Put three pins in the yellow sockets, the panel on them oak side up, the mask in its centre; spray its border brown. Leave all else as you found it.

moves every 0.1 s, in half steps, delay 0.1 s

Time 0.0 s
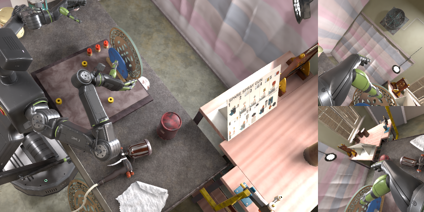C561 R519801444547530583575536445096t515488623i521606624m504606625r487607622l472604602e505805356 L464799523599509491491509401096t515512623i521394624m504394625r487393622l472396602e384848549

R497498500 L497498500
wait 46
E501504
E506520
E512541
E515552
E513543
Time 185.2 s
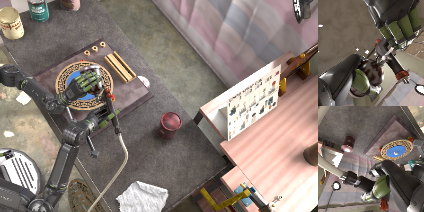C561 R512795393578492562483593532060t514500624i521575625m504575625r488586622l473590609e452815301 L492796427580491559489595529073t517496624i521401626m504415626r487412622l472407608e389839452

R529492536501500494500t501525498m500492497r500493500 L529494541495500492500e510460499
R525494540501500494500t500526493i500484496m500485497r500493499l501495501e511494539 L523492547495500492500e508466498
R521494547502500497500t499523493i500486497m500485498r501492499l501494501 L518492551495498492500t507463496r500503500l499502501e504482493
R516492551502500497500i500486498m500488499r501492499l501494501 L514492555495498492500e502492492
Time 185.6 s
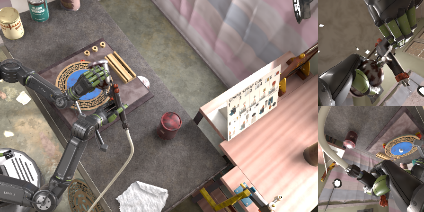C561 R520794400577489563486593533026t517523624i520562623m504566623r487583622l473589609e454814310 L499797435580488559492595531074t514497624i521402626m505415626r488411622l473407608e391831453

R512498558502500497500t499519495i500485497r500492499l500494501 L513498559495498492500
R506494564503500495500r500492499l500494501 L507494565
R499494567503500495500r500492499 L500494570494500494500
R491496574 L490496575
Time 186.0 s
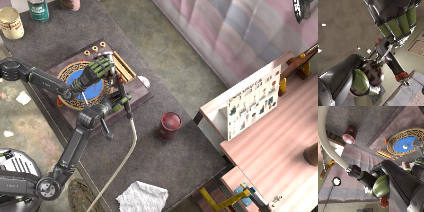C561 R524793412577487562488593534022t516523623i521560625m504561624r488580621l473586609e456812321 L503797447579484559495595532073t515496624i521401626m505415626r488411622l472407608e390829454

R483496579 L484496581
R475494581 L476494583493498496500
R468494581503500499500 L467492583
R458496577 L458494577
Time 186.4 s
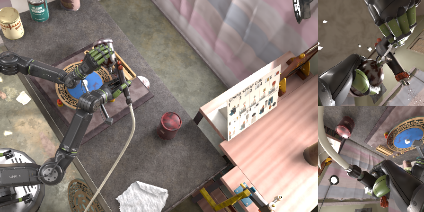C561 R522793429577486562489593534022t515523623i521560625m504560624r488580621l473586609e455810334 L501797464579483559497595532073t515496624i521401626m505415626r488411622l472407608e386828461

R451496571 L451494571494500499500e456496553
R447494561 L447492561e453496551
R444494555502500501500 L445490556493498500500
R444496546501500503500 L444492546
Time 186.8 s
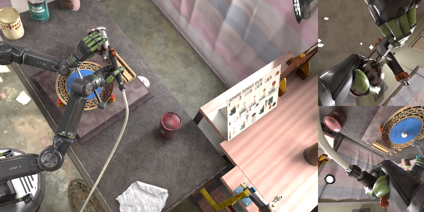C561 R513793445577486562490593534022t515523623i521560625m504560624r488579621l473586609e453808346 L492797479579483559496595532073t515496624i521401626m505415626r488411622l472407608e377828474

R445496537500500504500t499521495r500492499 L445494537492500502500
R446496528 L444492527492500502500t508464497l500501500
R445494521501500503500 L444492520
R445496514501500505500 L446492512493498503500
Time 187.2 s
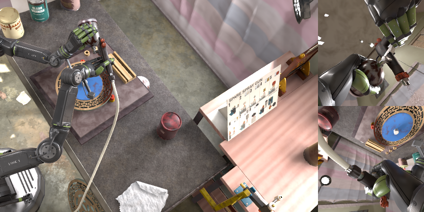C561 R502793453577488562487593533022t515522623i521559624m504560624r488579621l473586609e451806352 L481797488580486559494595531073t515496624i521401626m505415626r488411622l472407608e365829484

R446496507501500505500 L448492506
R448496501500500504500 L449492500492500502500e455492524
R449496495500500504500 L450492493492500502500e457494521
R451496489501500505500 L452492487492500502500
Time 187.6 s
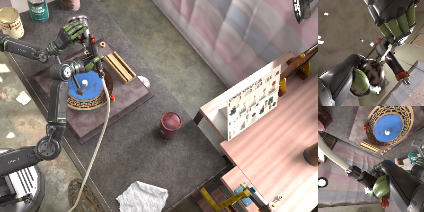C561 R491794456578492562484593532022t514522623i521559624m504560624r488579621l473586609e450806354 L470797491580489559491595530073t516497624i521401626m505415626r488411622l472407608e354829490

R454496484501500505500m501496499r500492499 L455494482492500502500
R455498478501500505500 L457494474492500502500
R458496473501500505500 L460494469492498502500
R462498466500500504500 L462494463493498503500
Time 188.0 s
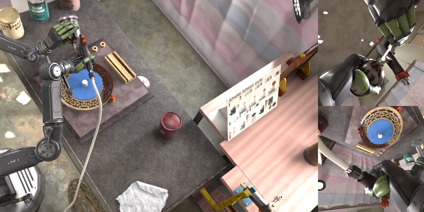C561 R481794453578495563481593531022t514522623i522559624m505560624r488579621l473586609e451805352 L460797488580493559488595528073t516497624i521401626m505415626r488411622l472407608e346829494

R464498459500500504500 L465494458493500503500t505463496m499507499e484492507
R467498454501500505500t501521496i499488496l500496501 L470494454492500502500
R472498450501500505500 L473494449492500502500
R477498444501500505500 L478496443493500503500
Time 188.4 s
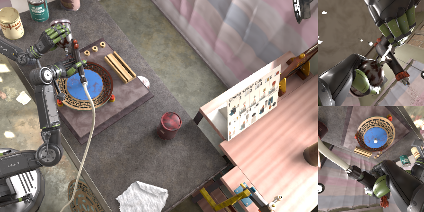C561 R473794446578498563478593529022t514522623i522559624m505560624r488579622l473586609e452805347 L452796481580496559485595527073t516496624i521401626m504415626r488411622l472407608e341828495

R482496440 L482494438493498503500
R486498433500500504500t501520496i499489496l499497501 L487496432
R491498429 L493496426493500500500e543504486
R500498423502502504500 L502496419493500500500
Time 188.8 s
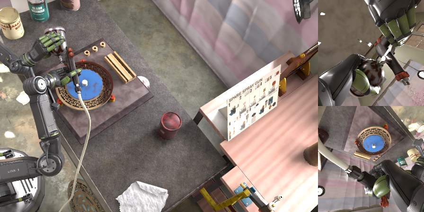C561 R469794434578501563475593528023t514522623i521559624m505560624r488579622l474586609e454806338 L448797469580499560482595526073t516496624i521401626m504415626r488411622l472407608e344829494

R506496420502502504500t501521495 L510494417495498501500
R518496415 L519496414
R525496415 L528496412e580506457
R533496417 L535496414
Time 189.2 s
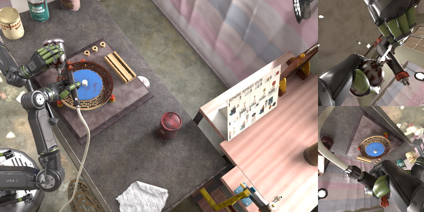C561 R471795417578503563474592528022t514522622i521559624m505560624r488579622l473587609e456809324 L450797452580501560480595525073t515496624i521401626m504415626r488411622l472407608e357830489

R539494423503500499500 L541494420495500497500
R543496432 L545496429
R547494442504500498500 L548496440496498495500e562496447
R547494453 L548494452496498495500e553494450
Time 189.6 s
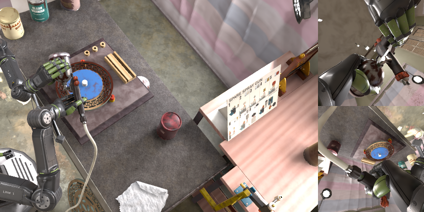C561 R480795401578503563474593528022t514523622i521559624m505560624r488579622l473587609e454812308 L459797436581501559481595525073t515496624i521401626m504415626r488411622l472407608e372831478

R549494462505502496500t502520497l500498500 L550494460496498495500
R549494469505502496500e488508469 L550494467496500495500
R548494475505500496500e492506474 L548494475497500493500
R548494482505500496500t502520496i499490497m500497499l499497501 L548494482497498493500
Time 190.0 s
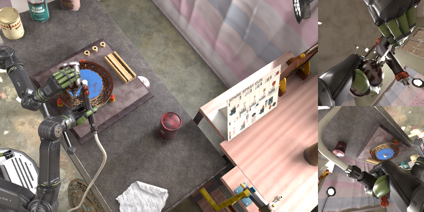C561 R491794392578501562476593529023t514522623i521559624m505560624r488579622l474587609e451814300 L470797427580498559483595526073t515496624i521401626m504415626r488411622l472407608e381830468

R547496488505500496500 L547496488497498493500
R546496497503500495500 L546494497497500493500
R545496503503500495500 L545494503497500493500
R543494510505500496500 L543494510495498492500
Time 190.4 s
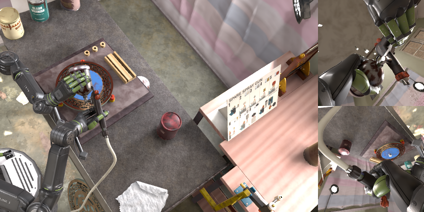C561 R502794389578497563479593530023t515522623i521560624m505560625r488579622l473587609e451815298 L481796424580494559486595528073t515496624i521401626m504415626r488411622l472407608e387829461

R539494512505500496500 L539494512495498492500
R531496514505500496500 L531494514
R521496512 L520494514496500495500e508488486
R509496508504500498500 L507494509e505490491
